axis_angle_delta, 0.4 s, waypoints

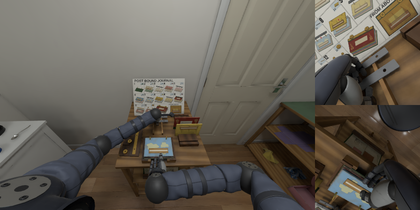R 372 91 82, 92 29 -28, -27 -9 -96, 14, tips 15 33 124, 21 62 125, 4 61 125, -13 61 122, -28 63 109. L 657 205 17, 5 1 -100, -94 -34 -5, 15, tips 17 -26 106, 17 -68 108, 6 -43 74, -10 -40 66, -21 -39 59. Base. Camera 132 28 631, 74 25 -63, 32 -95 0

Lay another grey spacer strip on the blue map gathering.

right position: -0.6 -0.2 0.0; rotation: 0.89 0.29 -0.35 2.4; gripper: 1.3; thumb: 0.0 0.0 0.0; index: 0.0 -0.1 0.0; middle: 0.0 0.0 0.0; ring: 0.0 0.0 0.0; little: 0.0 0.0 0.0
left position: 0.0 0.0 0.0; gripper: 1.6; thumb: 0.0 0.0 0.0; index: 0.0 0.0 0.0; middle: 0.0 0.0 0.0; ring: 0.0 0.0 0.0; little: 0.1 0.0 -0.1
base: 0.0 0.0 0.0
